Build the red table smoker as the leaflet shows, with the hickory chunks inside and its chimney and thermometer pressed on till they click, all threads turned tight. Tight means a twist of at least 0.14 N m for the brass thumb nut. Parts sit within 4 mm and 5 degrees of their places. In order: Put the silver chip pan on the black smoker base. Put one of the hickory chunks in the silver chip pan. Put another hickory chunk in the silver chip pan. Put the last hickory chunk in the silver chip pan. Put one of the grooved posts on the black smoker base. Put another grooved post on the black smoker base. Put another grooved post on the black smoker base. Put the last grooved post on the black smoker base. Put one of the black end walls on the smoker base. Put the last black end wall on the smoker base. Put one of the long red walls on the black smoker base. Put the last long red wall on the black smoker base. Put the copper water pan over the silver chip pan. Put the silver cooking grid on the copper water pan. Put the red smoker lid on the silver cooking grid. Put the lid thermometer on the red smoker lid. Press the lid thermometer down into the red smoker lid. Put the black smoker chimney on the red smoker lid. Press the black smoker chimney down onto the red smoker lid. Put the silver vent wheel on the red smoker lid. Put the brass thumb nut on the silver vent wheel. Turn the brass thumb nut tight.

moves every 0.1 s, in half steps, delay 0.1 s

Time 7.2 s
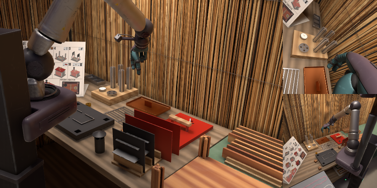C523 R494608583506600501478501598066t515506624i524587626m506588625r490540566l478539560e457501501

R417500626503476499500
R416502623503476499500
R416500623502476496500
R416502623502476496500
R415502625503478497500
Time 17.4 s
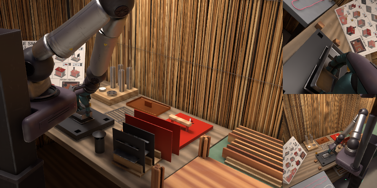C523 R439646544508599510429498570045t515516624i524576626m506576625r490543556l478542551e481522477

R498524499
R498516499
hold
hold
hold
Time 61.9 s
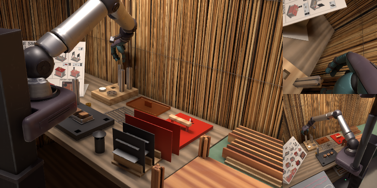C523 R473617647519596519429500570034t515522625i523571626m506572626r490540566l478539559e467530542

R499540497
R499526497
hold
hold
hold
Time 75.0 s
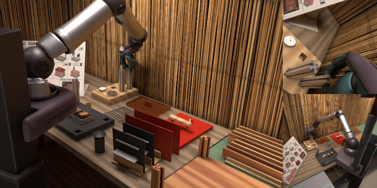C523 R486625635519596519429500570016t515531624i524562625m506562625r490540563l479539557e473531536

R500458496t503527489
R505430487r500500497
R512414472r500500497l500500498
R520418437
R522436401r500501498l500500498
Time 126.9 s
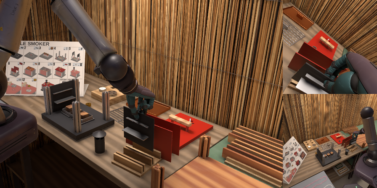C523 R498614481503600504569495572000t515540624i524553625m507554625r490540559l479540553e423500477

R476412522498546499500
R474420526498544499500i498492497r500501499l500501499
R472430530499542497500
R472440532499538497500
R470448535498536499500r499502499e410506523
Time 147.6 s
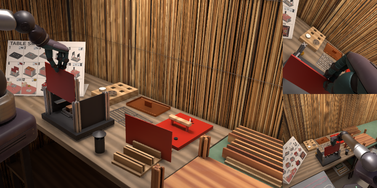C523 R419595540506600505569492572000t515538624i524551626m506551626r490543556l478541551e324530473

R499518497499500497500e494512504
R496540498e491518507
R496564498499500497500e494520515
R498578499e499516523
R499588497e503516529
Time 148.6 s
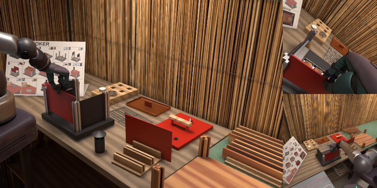C523 R418620540507600504569492572000t515538624i524551626m506551626r490543556l478541551e324537481

R502524496
hold
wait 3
Rt500508497i499496498m500496498
Rt501500500i500499500m500499500
R499498497t500498500i500502500m500502500
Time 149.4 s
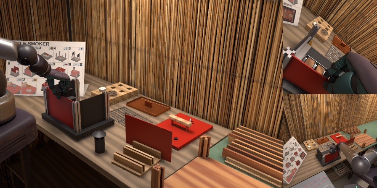C523 R418624540507600504569492572000t515538624i524551625m506551626r490543556l478541551e323541484

Rt500496500i500504500m500505500
Rt500490500i501515501m500514500r500499502l500499501
R501494498i500513500m500512500r500496504l501497503
R502478496t500496500i500508499r500499505l501498505
R506462496i499501499m500502499r500499503
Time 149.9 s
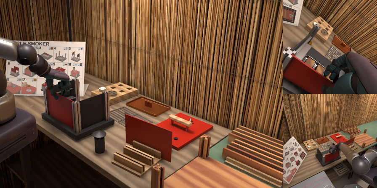C523 R418624540507600504569492572021t515528624i524564626m506564626r490541558l478539553e323541483

R528450484500498500500r499501505
R555448471l500500502
R588458454500496500500m501500500
R610472444499496502500r500500502l500500502e568476580
R624484437e588484601
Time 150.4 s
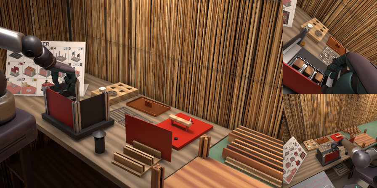C523 R427615535507600504568492573020t515529624i523564625m506565625r490541564l478539557e328533484

R629490435499496502500l501500502e607488612
R630494433501496503500r500499501e627488611
R631496431501496503500e643488605
R631498431501496503500e655488595
R631500431499496502500
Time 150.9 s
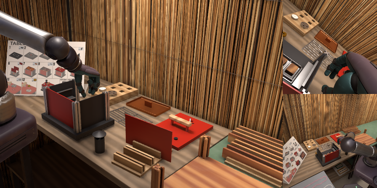C523 R452614522505600504566494575020t515529624i523564625m507565625r490540566l479539559e350530505

R631500431500496500500
R631502431500496500500e674500551
R631504431500496500500e676508536
R631506431499496502500e675514523
R631510431499496502500e674520509
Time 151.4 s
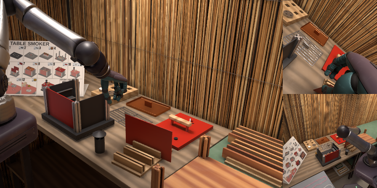C523 R477614508504600503564495577020t515529624i523564625m507565625r490540566l479539559e385529518

R629512430499496502500e666524497
R620514435e650528489
R606516442499498502500e631530483
R582518454e603528482
R557520467500498500500e573524487
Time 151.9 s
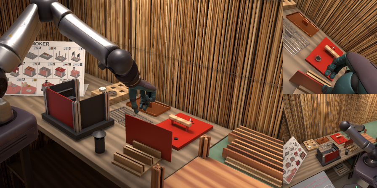C523 R501617495502600503562497578020t515529624i523564625m507565625r490540566l479539559e417534517

R532514481
hold
R504502495
hold
hold
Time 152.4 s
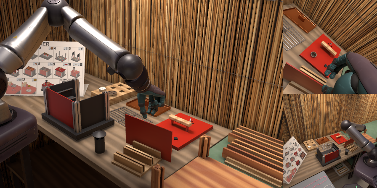C523 R507619491502600503561496579020t515529624i523564625m507565625r490540566l479539559e426537515

hold
hold
hold
R496498498
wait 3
R498512499
R498528499
R499544497
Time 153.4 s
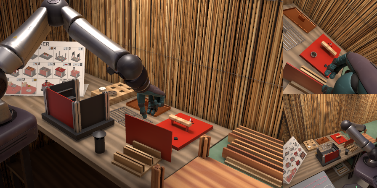C523 R507620491502600503562496579020t515529624i523564625m507565625r490540566l479539559e426537515

R499552497e518532508
R499550497
R499542497
R499526497
hold
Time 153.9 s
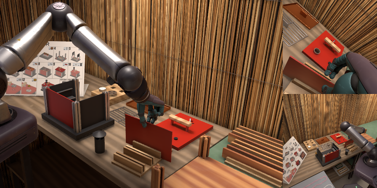C523 R507629491502600503562497579020t515529624i523564625m507565625r490540566l479539559e430542516

hold
R498500499
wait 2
Rt500504500i500496500m500496500
hold
Rt500504500i500495500m500496500
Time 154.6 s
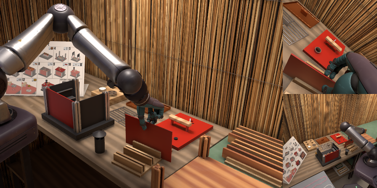C523 R507631491502600503562496579019t515530624i523563625m507564625r490540566l479539559e430543516

Rt500503500i500495500m500495500
Rt500503500i500495500
Rt500503500i500495500m500495500
Rt500504500i500495500m500495500
Ri500495500m500495500
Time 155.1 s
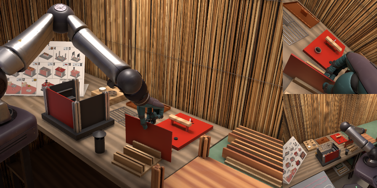C523 R507631491502600503562496579006t515535624i523556625m507557625r490540566l479539559e430543516

Rt500504500m500495500
Rt500502499i500498499m500499499
Rt501509497i499496498m499497498r500500499l500500499
Rt501515494i498494497m499495496r500500497l500500497
R499488497t502516494i498492497m499493497l501500497
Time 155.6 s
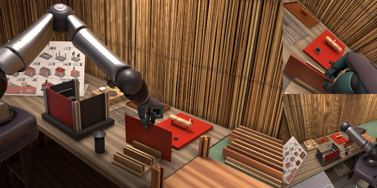C523 R507631491502600503562496579000t515537624i524552625m507553625r490540566l479539559e430543516

R499470497r500500497
R498440499r500500497l501501497
R497410501e467454491
R489386511500502500500r500500497e445444492
R475374524r500501497l500500498e422440496
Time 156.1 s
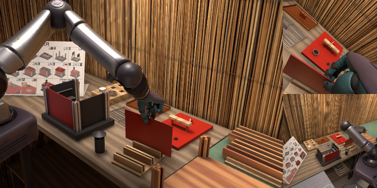C523 R507624492502600503562496579000t515539624i524552625m506552625r490540561l479540555e428538515

R457376545499504497500e396442500
R439388563499504497500e373450503
R426404580499504497500r500501498l500501498e360464504
R417420589499504497500e354478502
R413434596499504497500e353492499
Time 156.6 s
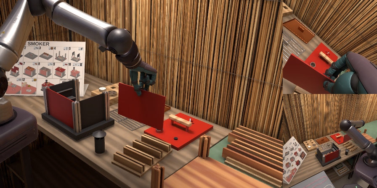C523 R499601501504600502563496577000t515539624i524552625m506552625r490541558l479540552e407528516

R408446601499504497500m499493496r500501499l500501499e354504496
R405454603e358516493
R404462605500504500500e363526491
R404466605500506500500e371536487
R404472605499506497500e379542484
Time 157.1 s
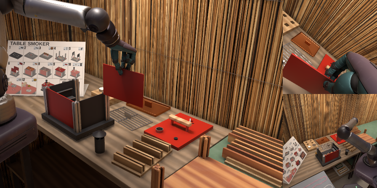C523 R481590523505600501565496576000t515539624i524552625m505552625r490542556l478542551e378528516

R402478606e388546482
R403482609499504497500e398548479
R403486609e411552480
R403490609499504497500e421556482
R406496602e431556484
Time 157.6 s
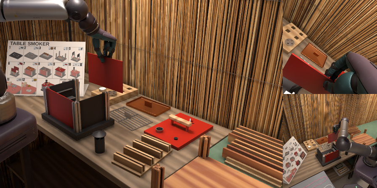C523 R462585545507600500568495573000t515539624i524552625m505552625r490542556l478542551e355538513

R413500596501504498500t501515494i498491496e443554487
R426506580500504500500
R444510561
R464510539500502500500
hold
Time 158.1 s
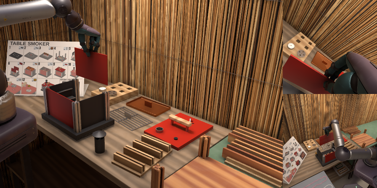C523 R446586565508600499570495572000t515538624i524551625m505552625r490542556l478542551e344547511

R493502506
hold
hold
hold
R502498496
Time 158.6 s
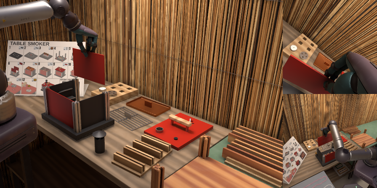C523 R443587568508600499570495571000t515539624i524551625m505552625r490542556l478542551e343549511

hold
R504498495
hold
R504498495
hold
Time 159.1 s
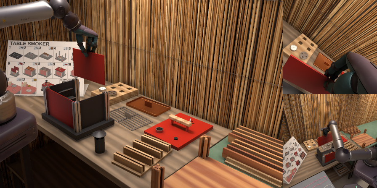C523 R444587568508600499570495571000t515539624i524551625m505552625r490542556l478542551e343549511

hold
hold
R499504497503504497500
R499512497504510495500
R497518497
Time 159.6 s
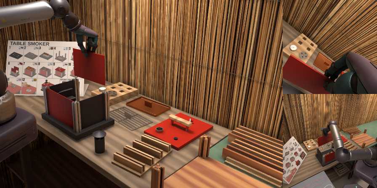C523 R444587567508600499570495571000t515539624i524551625m505552625r490542556l478542551e343549511

R499522497503506497500e487528499
R502520496
R502518496
R499512497
R498508499
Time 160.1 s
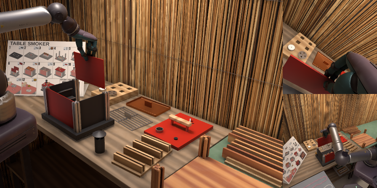C523 R444592568511599501573492568000t515539624i524551625m505552625r490542556l478542551e340554510

R497504501
R497502501
R497502501
R498504499
R502506496
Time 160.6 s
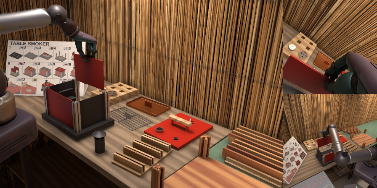C523 R443593568511599501573492568000t515539624i524551625m505552625r490542556l478542551e340555510

R504508495502500501500
R508508492503500503500
R508508490505500504500
R508506490505500504500
R506504492
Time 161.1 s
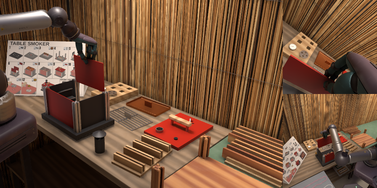C523 R443595568509600502573492568000t515539624i524551625m505552625r490542556l478542551e340554511

R505502493503500503500
hold
Ri497491496m500493496
hold
hold
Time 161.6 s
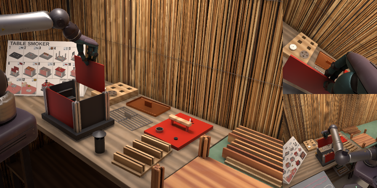C523 R444596567508600504573492568000t515539624i524551625m506552625r490542556l478542551e341553511

R502518496e498516504
R502538496
R502564496
R501580498e495536507
R499590497e498548510
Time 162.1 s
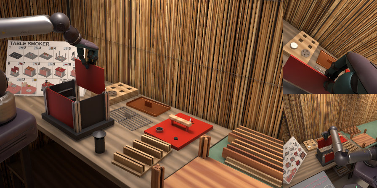C523 R444601567508600504573492568000t515539624i523551625m506552625r490542556l478542551e341556511

R502592496
R502590496
R502582496
R502564496
R502544496e502530505
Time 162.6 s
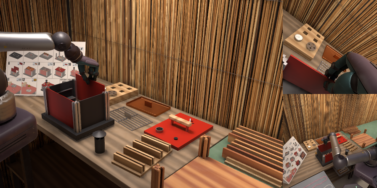C523 R444620567508600504573492568000t515539624i523551625m506552625r490542556l478542551e340564513

Re499520502
R502510496
hold
hold
hold
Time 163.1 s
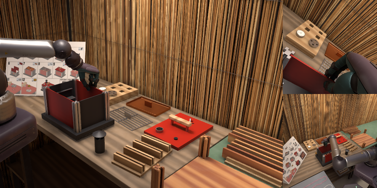C523 R444626567508600504573492568000t515539624i523551625m506552625r490542556l478542551e340568513

Rt502512496i498493497m500495497
Rt501504499i499498499m500498499
R500498496t500499500i500501500m500501500
Rt500497500i500503500m500503500
Rt500495500i500505500m500505500
Rt500490500i501513500m500511500r500500503l500499503
R501500498t500493500i500510500r500499504
Rt500497500i500507500r500498507l501498506
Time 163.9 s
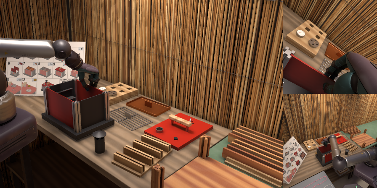C523 R444626567508600504573492568010t515533624i523557625m506558625r490542557l478541551e340568513

Rr500499504l500499503
Rr500500504
R500498496r500500502l500500502
hold
R500494496r500500502
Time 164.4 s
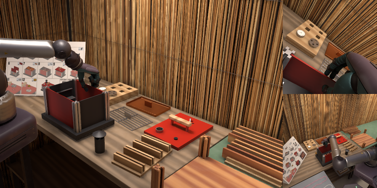C523 R444626567508600504573492568020t515530624i523564625m506565625r490541564l478540557e340568513

R502478496r500500502l501500502
R504458500
R528442510499500502500r500499501
R557440524499498502500e556470536
R592458538498496504500e591478557
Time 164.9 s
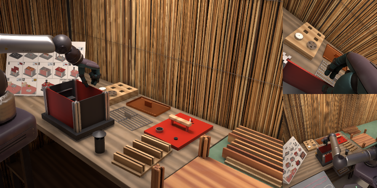C523 R446620568507600504573492568020t515530624i523564625m506565625r490540566l479539559e341565513

R616482550498494504500e617492568
R631504555498494504500e636500569
R637518557498496504500e641512563
R635528556498496504500e644522554
R632538557498496504500e645532543
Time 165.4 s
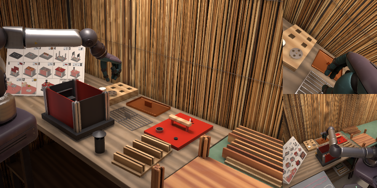C523 R470618578504600502571496570020t515530624i523564625m506565625r490540566l479539559e364562525

R630546556499494502500e653534533
R628554556501494503500e651542522
R626564552501494503500
R620570550501496503500
R605580544500496504500
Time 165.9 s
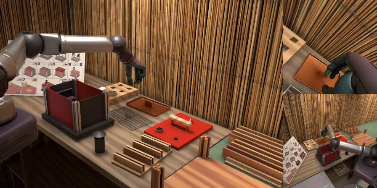C523 R496628589502600500568498573020t515530624i523564625m506565625r490540566l479539559e394569531

R586584538501496503500
R559578525501496503500
R533564514e561546484
R512540507
R504520502
